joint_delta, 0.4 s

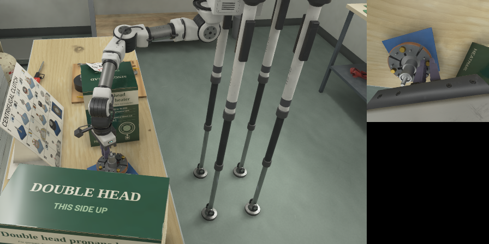R joints -10 90 -105 72 -85 76 52, 675 433 91, 0 0 -100, 49 -87 0, 10. Torso joints 677. Base. Camera 556 1378 1035, -14 -76 -64, -99 13 6

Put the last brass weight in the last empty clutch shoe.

R500499499501499499500515 B500500500
